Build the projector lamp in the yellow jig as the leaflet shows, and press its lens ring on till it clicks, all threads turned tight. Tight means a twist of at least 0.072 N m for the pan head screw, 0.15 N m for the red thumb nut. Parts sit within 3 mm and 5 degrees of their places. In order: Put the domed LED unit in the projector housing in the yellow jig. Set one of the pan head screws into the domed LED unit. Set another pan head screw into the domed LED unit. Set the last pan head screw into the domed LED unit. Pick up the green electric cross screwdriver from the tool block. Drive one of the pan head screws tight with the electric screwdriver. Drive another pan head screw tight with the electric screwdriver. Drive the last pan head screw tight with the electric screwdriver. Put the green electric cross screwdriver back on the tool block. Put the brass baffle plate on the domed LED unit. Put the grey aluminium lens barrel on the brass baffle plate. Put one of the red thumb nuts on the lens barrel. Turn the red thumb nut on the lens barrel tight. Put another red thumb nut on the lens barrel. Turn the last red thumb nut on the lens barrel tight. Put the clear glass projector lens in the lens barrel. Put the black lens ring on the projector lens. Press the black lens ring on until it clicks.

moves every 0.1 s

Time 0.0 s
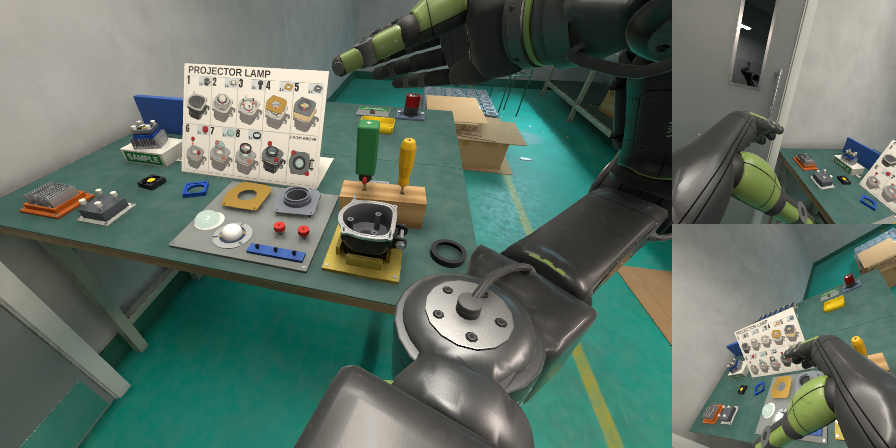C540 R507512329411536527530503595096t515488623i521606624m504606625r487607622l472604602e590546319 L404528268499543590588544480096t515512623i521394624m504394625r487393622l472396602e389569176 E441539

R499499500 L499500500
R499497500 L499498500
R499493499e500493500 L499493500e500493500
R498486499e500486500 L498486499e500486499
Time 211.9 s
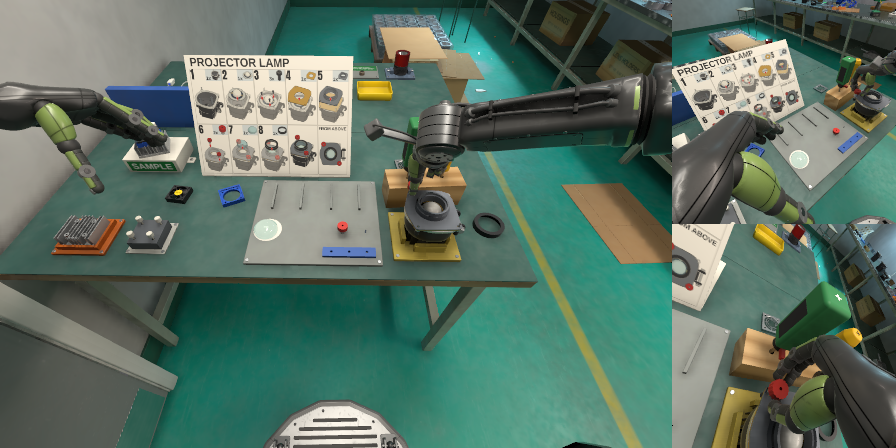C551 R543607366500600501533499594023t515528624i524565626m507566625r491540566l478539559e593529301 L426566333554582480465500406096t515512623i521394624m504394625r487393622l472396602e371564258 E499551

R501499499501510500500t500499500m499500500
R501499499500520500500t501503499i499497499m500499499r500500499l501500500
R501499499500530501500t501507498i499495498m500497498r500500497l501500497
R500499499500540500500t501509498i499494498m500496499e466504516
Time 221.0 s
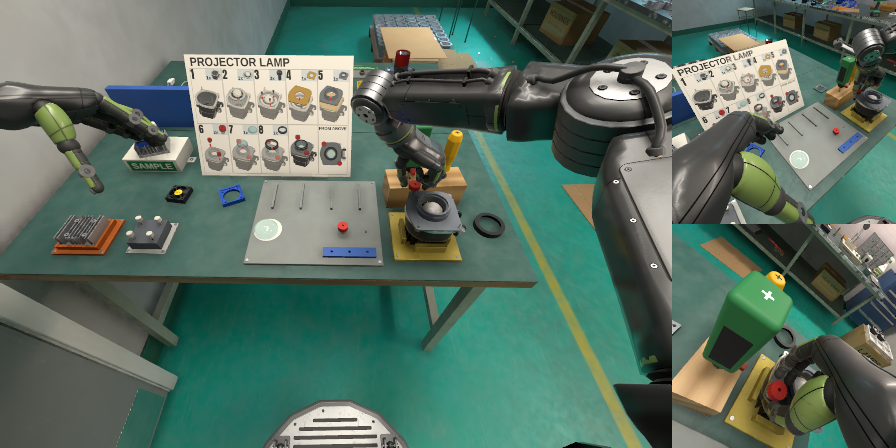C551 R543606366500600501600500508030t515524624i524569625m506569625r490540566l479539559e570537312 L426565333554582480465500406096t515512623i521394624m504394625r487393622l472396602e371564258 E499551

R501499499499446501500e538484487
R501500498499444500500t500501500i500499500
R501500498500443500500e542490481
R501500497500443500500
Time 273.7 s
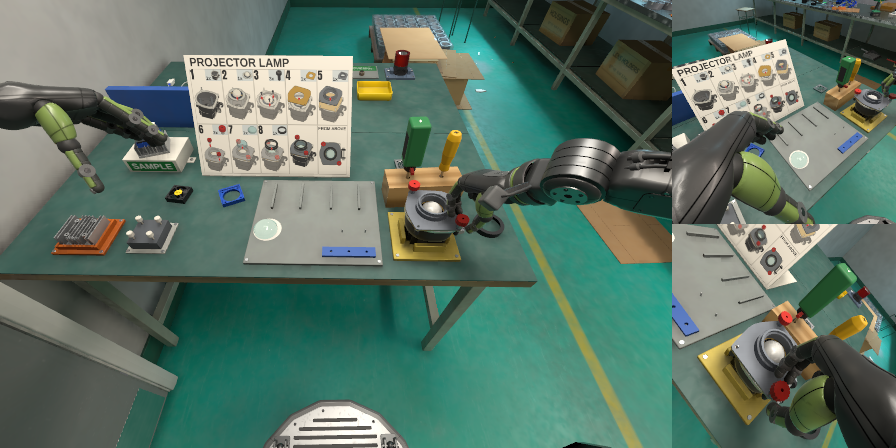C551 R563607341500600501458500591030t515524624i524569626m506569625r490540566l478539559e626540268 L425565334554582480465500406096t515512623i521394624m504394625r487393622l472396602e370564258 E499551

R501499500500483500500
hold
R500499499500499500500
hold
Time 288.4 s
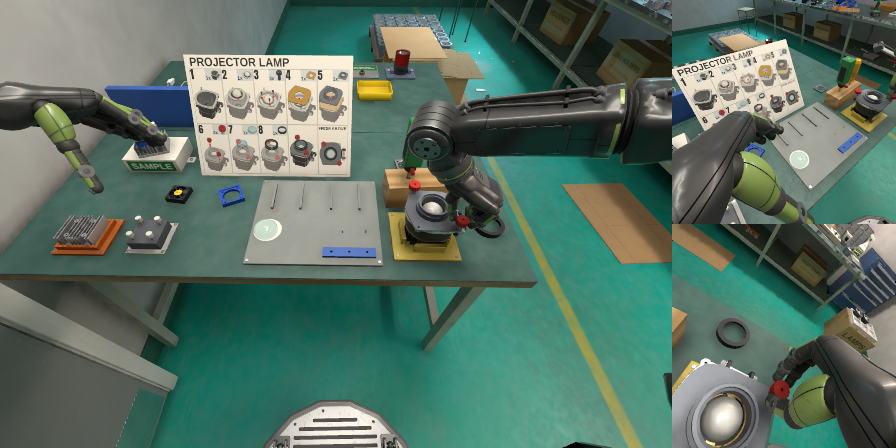C551 R562607341500600500599500486018t521532624i524563625m505565625r490543555l478542551e593535302 L425565333554582480465500406096t515512623i521394624m504394625r487393622l472396602e370563257 E499551

Rt501497500i500504500m500504500
Rt499493500i499506500m500506500r500499502l500499501
Rt496493500i499506500m501504500r500496504l501497503
Rt495495500i500503500r500499505l500499504
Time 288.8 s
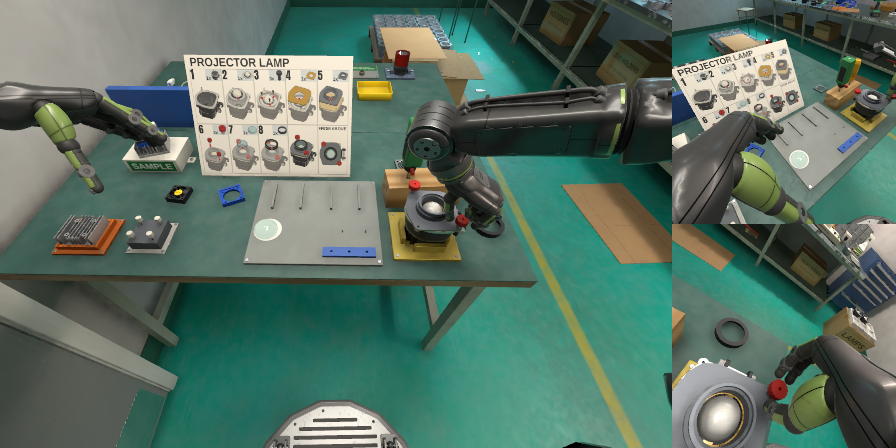C551 R562607341500600500599500486031t519525624i523570625m506570625r490541558l478540553e593535303 L425565333554582480465500406096t515512623i521394624m504394625r487393622l472396602e370564258 E499551

Rt496498500r500499503l500499503
Rt497500500r500500506l500499506
hold
Rt499500500r500500504
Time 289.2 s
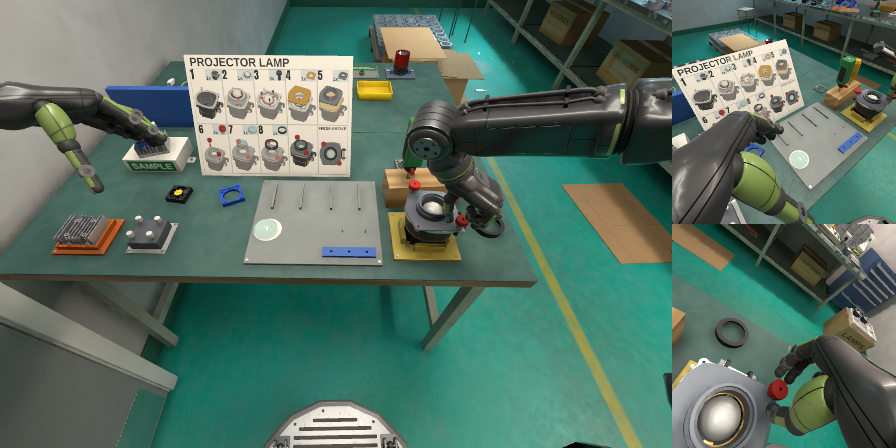C551 R562607341500600500599500486031t515524624i524570625m506570625r490540565l478539559e593535303 L426565333554582480465500406096t515512623i521394624m504394625r487393622l472396602e370564258 E499551

Rr500500502l501500501
hold
R501495499
R501487500e500492498
R494481501501497501500e492481499
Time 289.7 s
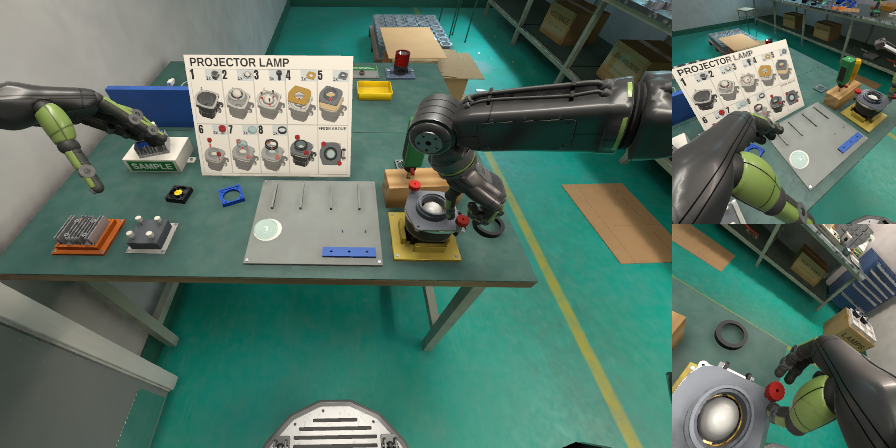C551 R562604341500600500599500486031t515524624i524570625m506570625r490540566l479539559e593533302 L425565333554582480465500406096t515512623i521394624m504394625r487393622l472396602e370564258 E499551

R481480502501491501500e486479501
R467484503501484501500e480486506
R455492505501478501500e475494510
R449498507502475502500e470497512
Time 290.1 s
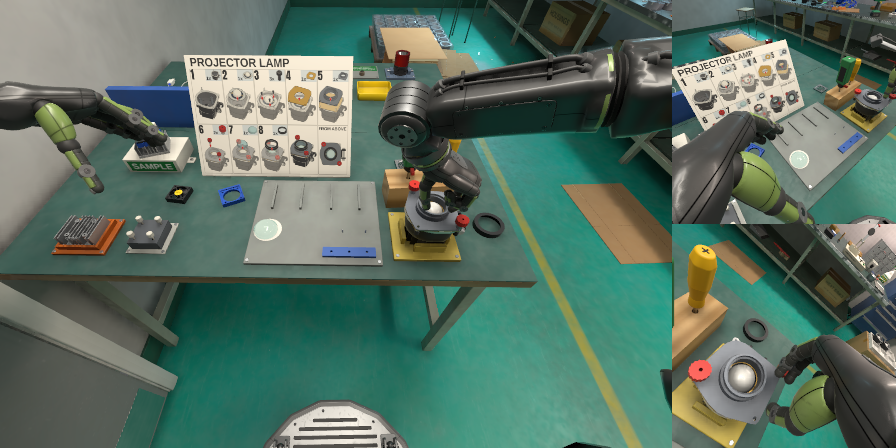C551 R546599344498600502599502513031t515524624i524570625m506570625r490540566l479539559e585527304 L425566333554582480465500406096t515512623i521394624m504394625r487393622l472396602e371564258 E499551

R447500507502474502500e469498511
R447499507502474502500e470498509
R448499506501474502500e470500508
R448500506502474502500e472502507
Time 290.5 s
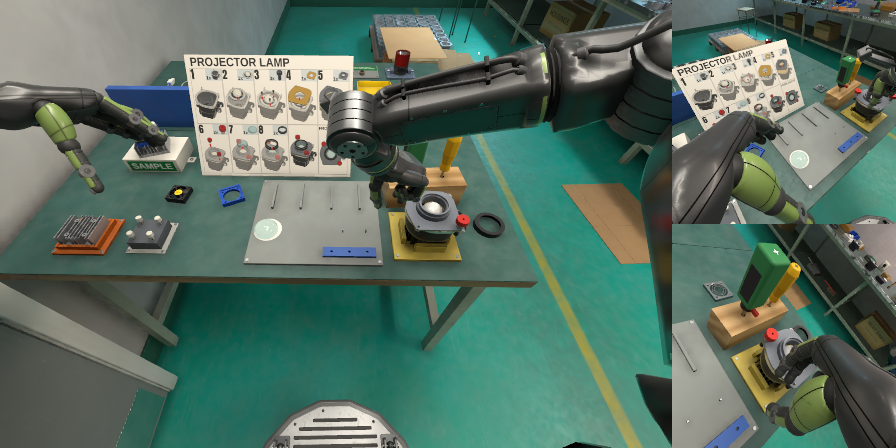C551 R523599347496600503587503549031t515524624i524570625m506570625r490540566l479539559e572526308 L426566333554582480465500406096t515512623i521394624m504394625r487393622l472396602e371564258 E499551

R447499507502474503500e475507507
R450500507502475503500
R454499506502476502500
R462499504501480502500
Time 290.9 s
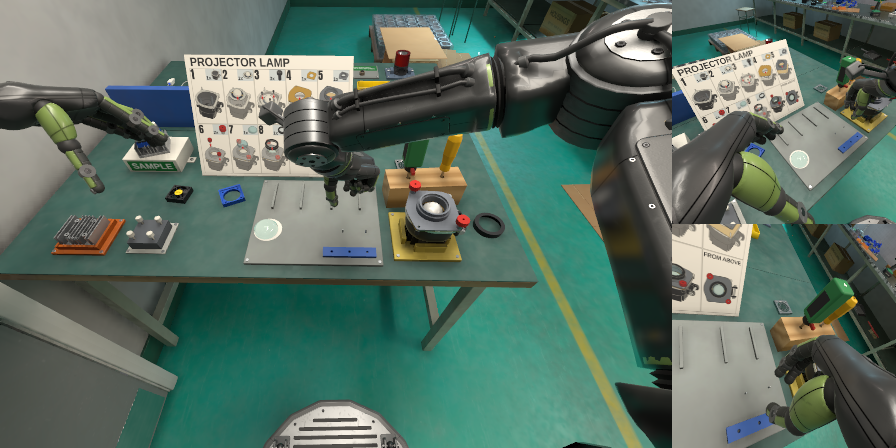C551 R501599350492600503563503577031t515524624i524570625m506570625r490540566l479539559e561529311 L426566333554582480465500406096t515512623i521394624m504394625r487393622l472396602e371564258 E499551

R472499503501486502500
R484499502501492501500
hold
hold
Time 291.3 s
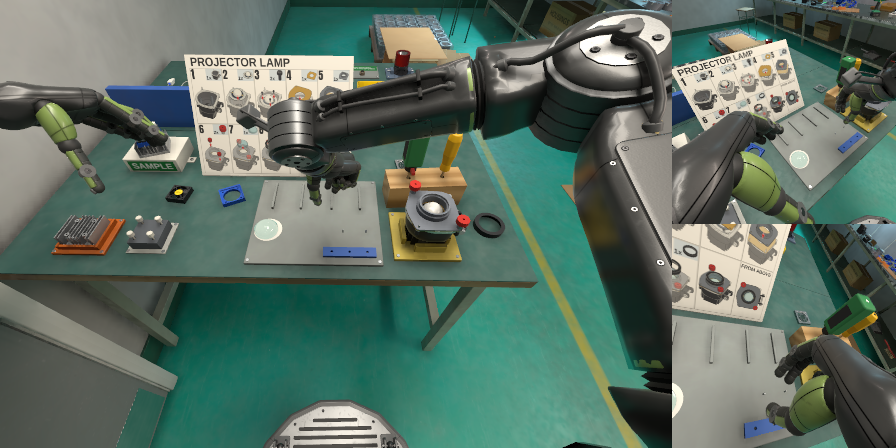C551 R495599351491600502555503584031t515524624i524570625m506570625r490540566l479539559e557530311 L426566333554582480465500406096t515512623i521394624m504394625r487393622l472396602e371564258 E499551

hold
hold
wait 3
Rt500499500i500501500m500499500
Rt500491501i499510502m499492496
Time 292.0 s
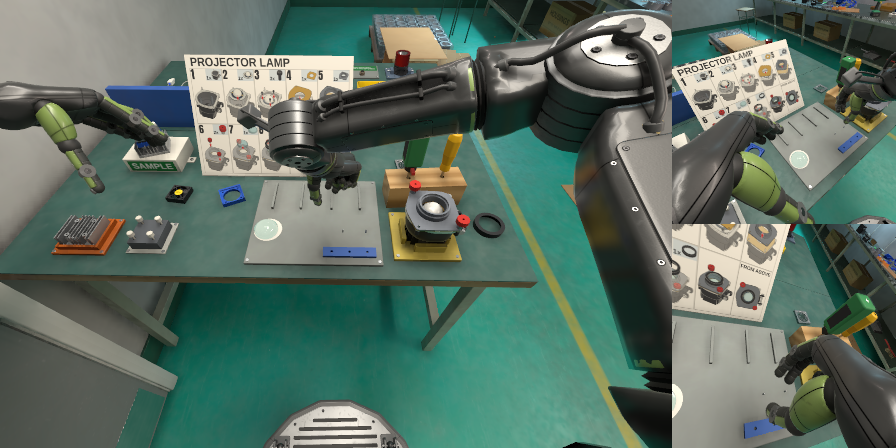C551 R495599351491600502555503583032t515523624i524571625m506569625r490540566l479539559e558530311 L426566333554582480465500406096t515512623i521394624m504394625r487393622l472396602e371564258 E499551

Rt500479502i496523502m499481479
Rt500470499i496530499m500475460
Rt500473497i494525496m501484458
Rt500483497i495513497m501495475
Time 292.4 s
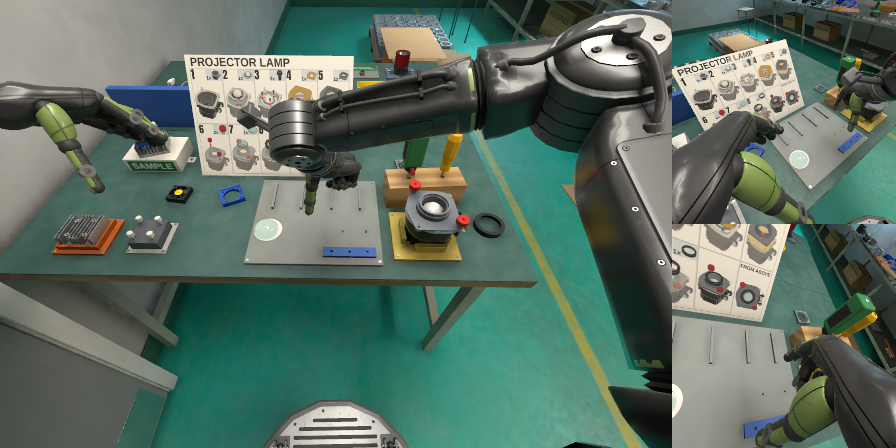C551 R495599351491600502555503583066t515493624i518603625m506544582r490540566l479539559e558530311 L426566333554582480465500406096t515512623i521394624m504394625r487393622l472396602e371564258 E499551

Ri496505498m501498491
Rm500499495
hold
hold
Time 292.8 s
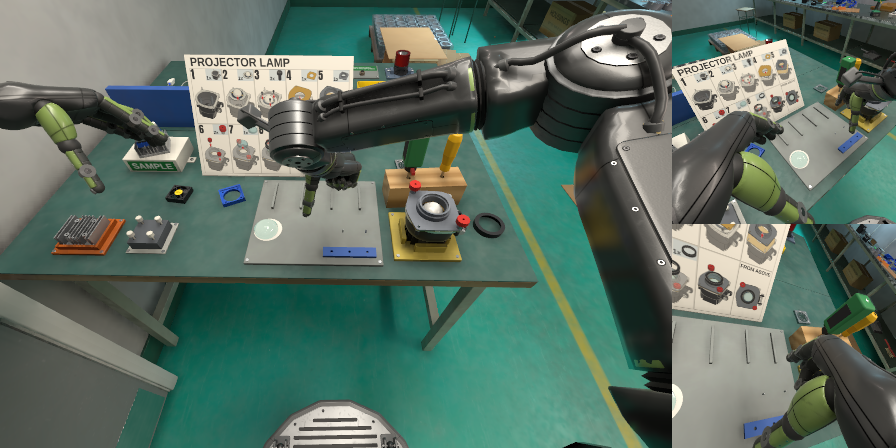C551 R495599351491600502555503583070t515488623i515602625m506543575r490540566l479539559e558530311 L426566333554582480465500406096t515512623i521394624m504394625r487393622l472396602e371564258 E499551

R495502500500497501500t500511501i500489500
R488507501501493501500
R479514503501489501500t500508501i500492500e485508502
R472519504501486501500t500518501i500487501m500500499r500500499l500500499
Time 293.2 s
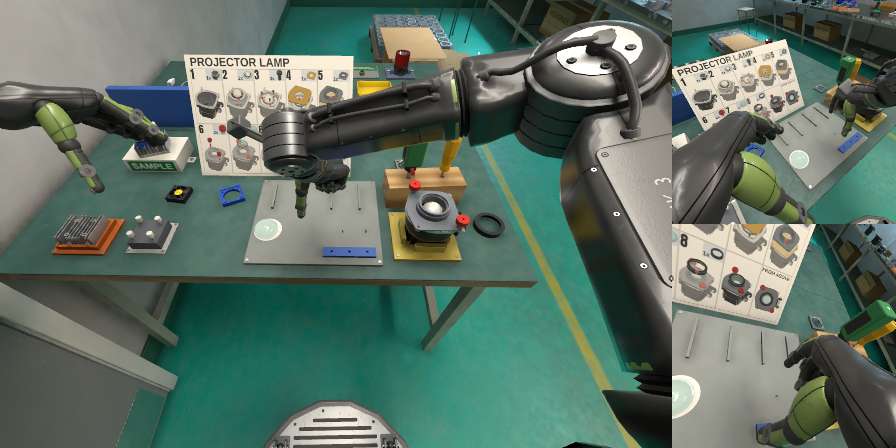C551 R488603353490599502545503589054t515499624i515592625m506543574r490540566l479539559e554532312 L426565333554582480465500406096t515512623i521394624m504394625r487393622l472396602e371564258 E499551

R465523504502483501500t500504500i499500500m500501500r499500500l500500501
R461525504502481502500t500514500i500486500m500500499r500500499l500500499e477528504
R459526505502480502500t500495499i500506499m500500501r500500501l500500501e480541504
R460525506502481502500e483547502
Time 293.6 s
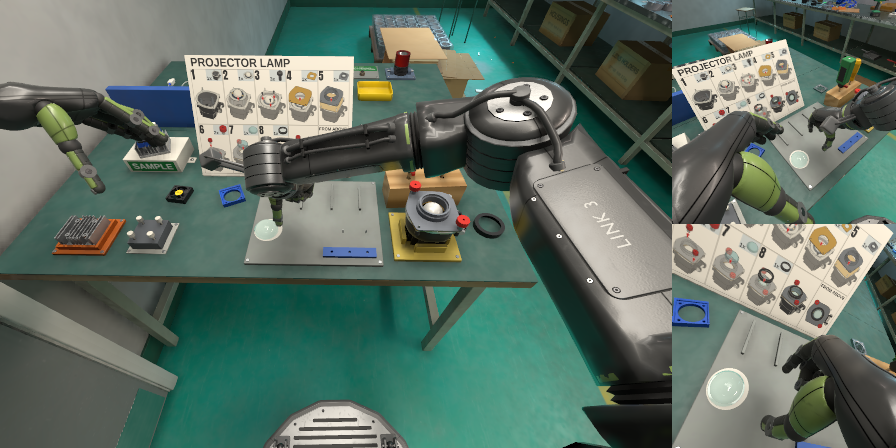C551 R471615355488599501518501598042t515507625i515586626m506543574r490540566l479539559e546544314 L426566333554582480465500406096t515512623i521394624m504394625r487393622l472396602e371564258 E499551

R464524505502483502500e485546498
R469521504502485502500i500503500e485541496 Le501503502
R481518502502490501500e491534495
R492515500501495501500e496527496
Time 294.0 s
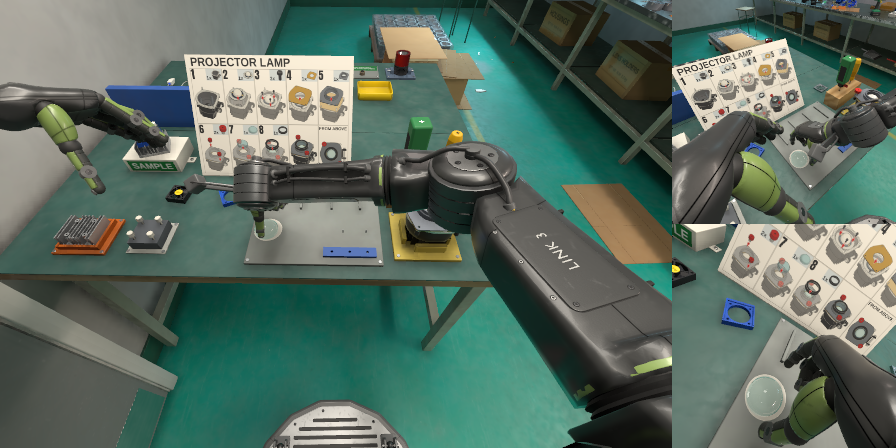C551 R460624357487599500500499600050t515502624i515592625m506543575r490540566l479539560e540561312 L426566333554582480465500406096t515512623i521394624m504394625r487393622l472396602e371564258 E499551

R498507500
hold
hold
hold
R500505498502500499500e498511497
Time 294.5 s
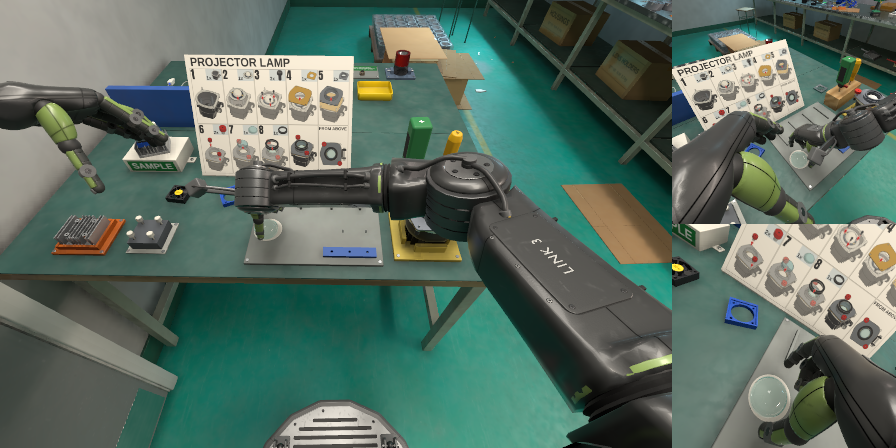C551 R460625357486599501499499600050t515502624i515591626m506543575r490540566l479539560e540564312 L426566333554582480465500406096t515512623i521394624m504394625r487393622l472396602e371564258 E499551

R499511497504500498500e495519495
R499513496504500498500e494518495
R500511498e495513496
R500509498e496512496
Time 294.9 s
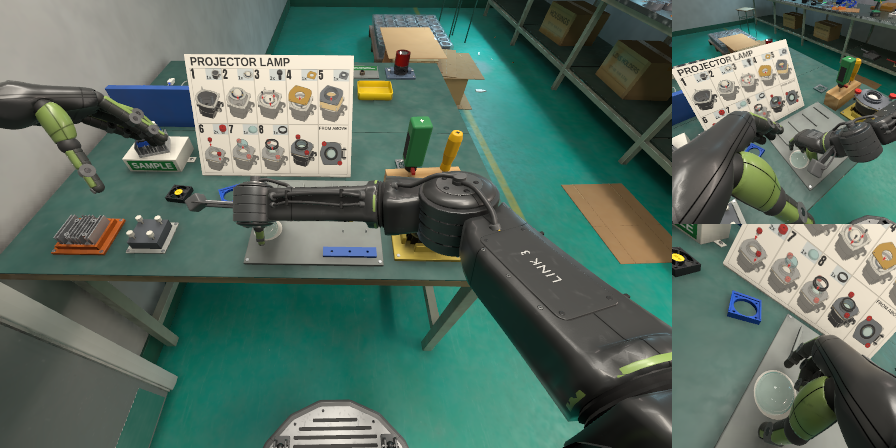C551 R459631357489599505499495600050t515502624i515591626m506543575r490540566l479539560e539571310 L426565333554582480465500406096t515512623i521394624m504394625r487393622l472396602e371564258 E499551

R500506499e498511496
R501503499
hold
hold
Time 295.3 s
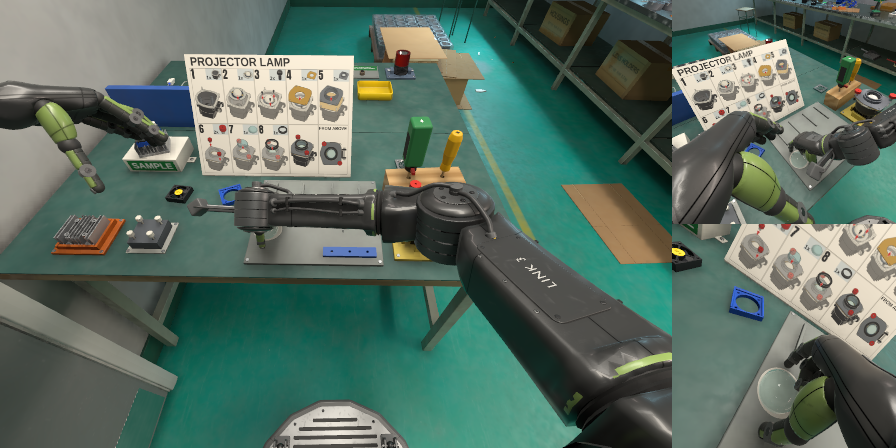C551 R459633357489599505499495600050t515502624i515591626m506543575r490540566l479539560e539574309 L426565333554582480465500406096t515512623i521394624m504394625r487393622l472396602e371564258 E499551

R501500499
Re499507497
R501500499
hold
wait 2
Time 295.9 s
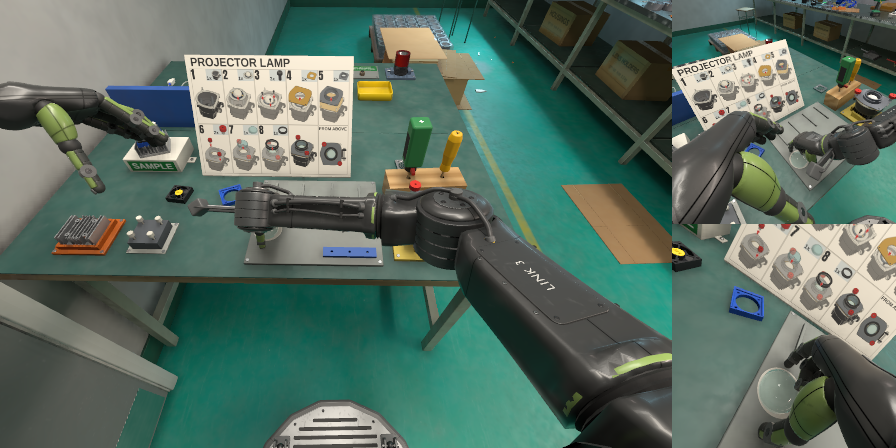C551 R459633357489599505499495600051t515502624i515591626m506543575r490540566l479539560e539575309 L426566333554582480465500406096t515512623i521394624m504394625r487393622l472396602e371564258 E499551

Rt500506500i500496500
hold
Rt500506500i500496500
Rt500506500i500496500
Rt500506500i500496500
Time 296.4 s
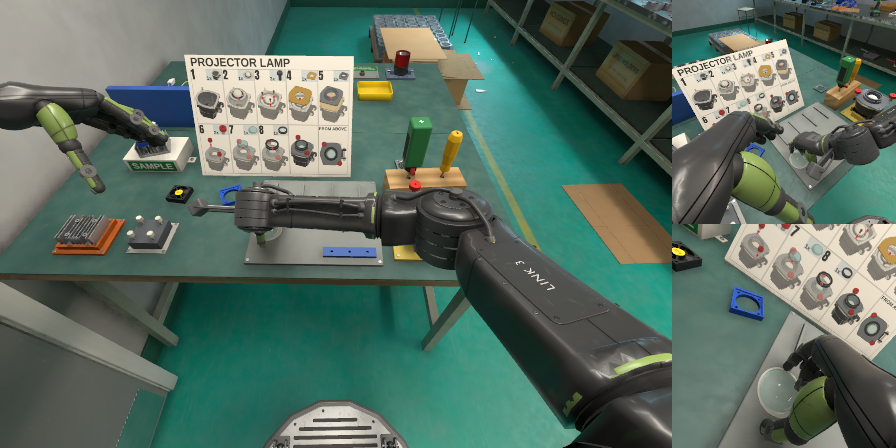C551 R459633357489599505499495600043t515507624i515586626m506543575r490540566l479539560e539575309 L426566333554582480465500406096t515512623i521394624m504394625r487393622l472396602e371564258 E499551

Ri500496500
Rt500506501i500495500
hold
Rt500505500i500495500
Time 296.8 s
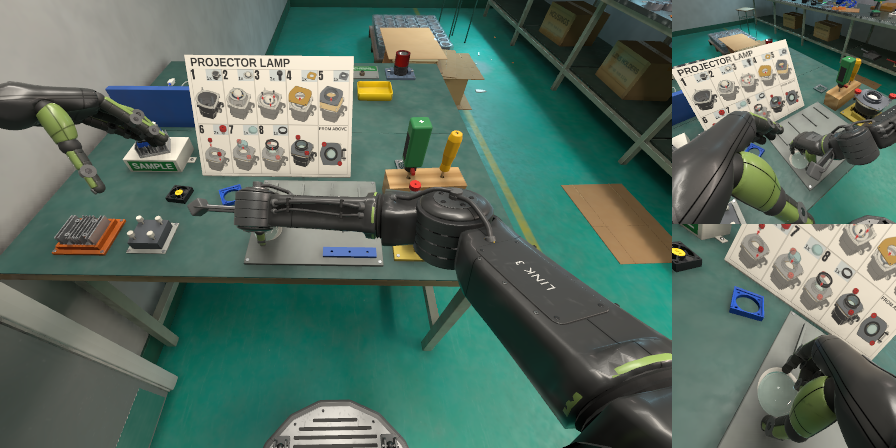C551 R459633357489599505499495600037t515510625i515581626m506543575r490540566l479539560e539575309 L426566334554582480465500406096t515512623i521394624m504394625r487393622l472396602e371564258 E499551

Rt500503500i500495500
Rt500503500i500495500
Rt500501500i500499500
Rt500506499i500495499m500500498r500500498l500500498
Rt500508499i500494499m500500497r500500497l501500497
Rt500509499i500493499m500500497
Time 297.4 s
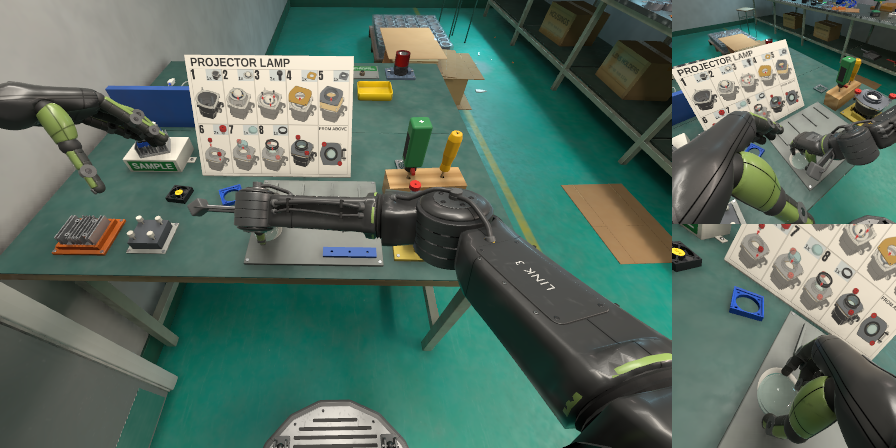C551 R459633357489599505499495600034t515512624i515578625m506543572r490540564l479539558e539575309 L426566333554582480465500406096t515512623i521394624m504394625r487393622l472396602e371564258 E499551

Ri501493500m500500497r500500497l501501497
Rm500500497r500500497
R502498500t500508500m500500497l500500498
R501496500i501492499m500500497r500500497l500500498
R501494499
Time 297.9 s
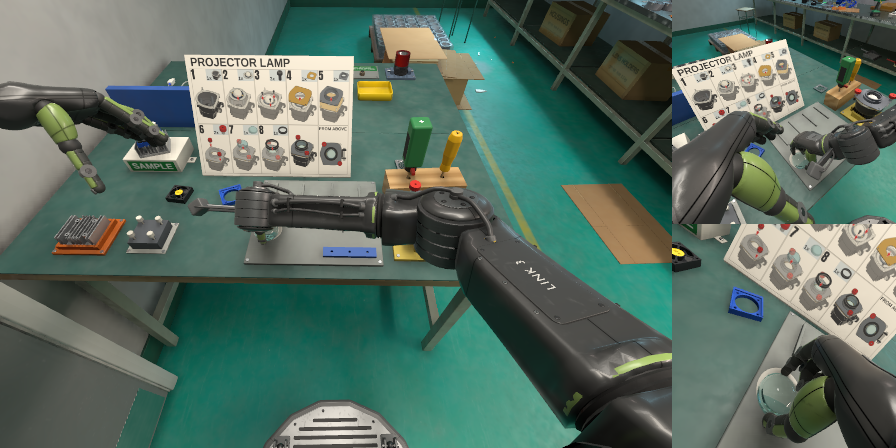C551 R459633357489599505499495600033t515513624i515577626m506543568r490540561l479539555e539575309 L426566333554582480465500406096t515512623i521394624m504394625r487393622l472396602e371564258 E499551

R501489498t500509499i500492499m500500497r500501498l500501498
R503483499
R512479499i500492499m500501498r500501499l500501499
R527478499
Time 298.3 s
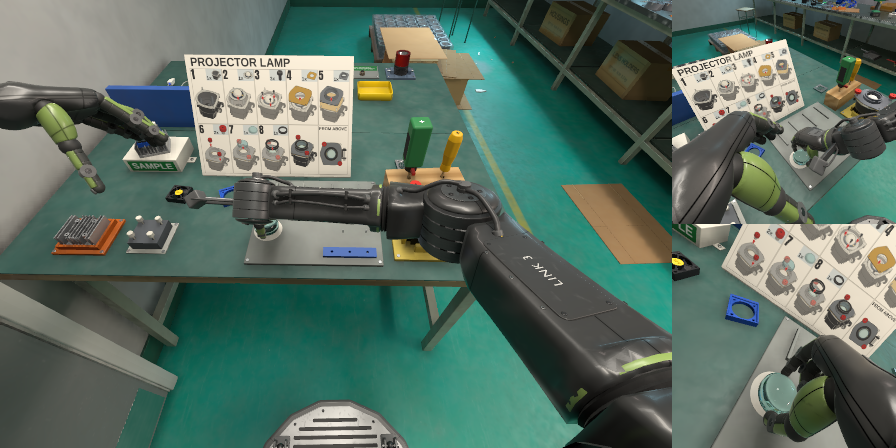C551 R461627357489599505499495600030t515515624i515576625m506544565r490541559l479540553e542573310 L426566333554582480465500406096t515512623i521394624m504394625r487393622l472396602e371564258 E499551

R540479499m500501499r499501499l500501499e539488508
R546480499499500501500e544487506
R549480499
R549480499
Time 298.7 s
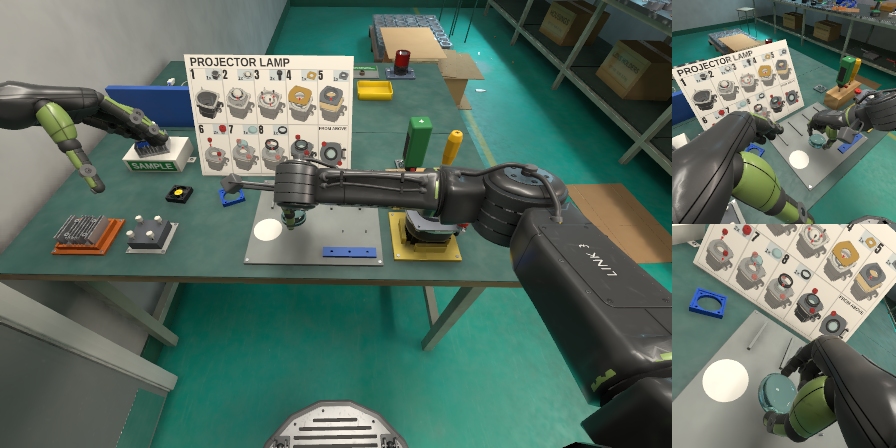C551 R479618356488599505499495600031t515514624i515575625m506545565r490542558l478541552e561568312 L426565333554582480465500406096t515512623i521394624m504394625r487393622l472396602e371564258 E499551

R548481498499500500500
R548482498498500501500e544488493
R548482499
R549481499499500500500
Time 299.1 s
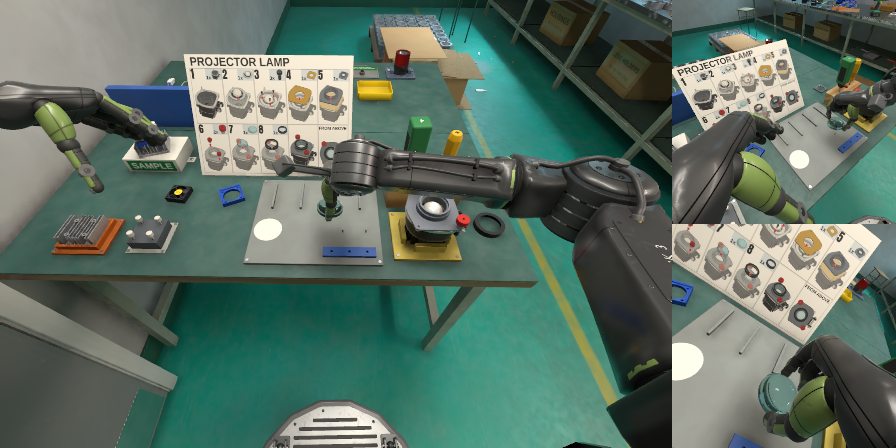C551 R500611356487599503499497600031t515514624i515575625m506545565r490542558l478541552e581563309 L426565333554582480465500406096t515512623i521394624m504394625r487393622l472396602e371564258 E499551

R549481498499500500500
R549482498499500500500
R549485498498500500500e540489478
R550488499e537490476
